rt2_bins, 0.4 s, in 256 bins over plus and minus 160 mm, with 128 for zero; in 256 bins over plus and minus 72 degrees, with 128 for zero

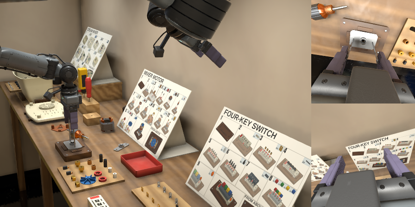R 471 -281 480, 74 -16 -65, -28 -95 -9, 94. L 369 349 127, 0 0 -100, -25 -97 0, 70. Base. Camera -417 -1061 720, 63 72 -31, 75 -66 0

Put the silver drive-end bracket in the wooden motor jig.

0 128 128 128 128 128 128 0 128 128 124 128 128 128 95 128 128 128
